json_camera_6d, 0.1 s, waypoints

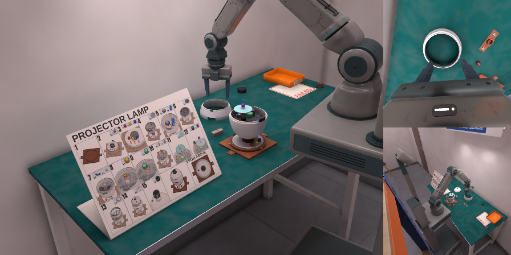R 105 -135 1679, 6 87 49, 96 9 -28, 70. Base. Camera 790, -5 -88 -48
{"arm": {"position": [0.105, -0.135, 1.679], "rotation": [0.284, -0.486, 0.827, 0.957, 0.087, -0.278], "gripper": 0.070}, "base": [0.000, 0.000, 0.000]}

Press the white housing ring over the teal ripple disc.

{"arm": {"position": [0.101, -0.129, 1.695], "rotation": [0.299, -0.492, 0.818, 0.953, 0.100, -0.288], "gripper": 0.070}, "base": [0.000, 0.000, 0.000]}
